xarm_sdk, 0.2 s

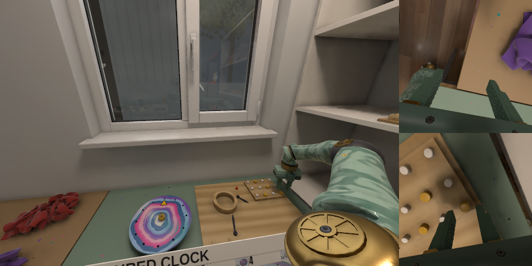R 199 -776 65, 0 -1 -100, -85 -53 1, 33. L 585 305 182, 0 0 -100, 78 -63 -1, 70. Base. Camera 160 -70 576, 62 -70 -35, -75 -66 0
right.set_servo_cartesian([198.5, -776.1, 64.9, 179.5, -0.5, -58.0])
right.set_gripper_position(256)
left.set_servo_cartesian([584.8, 305.5, 181.9, -179.7, -0.1, 51.1])
left.set_gripper_position(542)
base.move(0.0, 0.0, 0.0)

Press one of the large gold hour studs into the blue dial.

right.set_servo_cartesian([199.7, -775.6, 64.3, 179.5, -0.5, -58.0])
left.set_servo_cartesian([584.8, 305.4, 181.9, -179.7, 0.0, 51.0])
